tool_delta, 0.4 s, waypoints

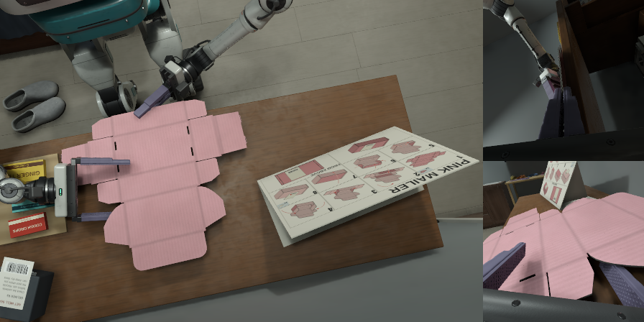R -304 954 76, 95 31 5, -4 27 -96, 128. L -287 998 290, -66 -16 -73, 5 96 -26, 3. Camera 997, 0 99 15, 100 0 0

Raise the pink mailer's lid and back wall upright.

R498500495500500466500 L500498500491500489498
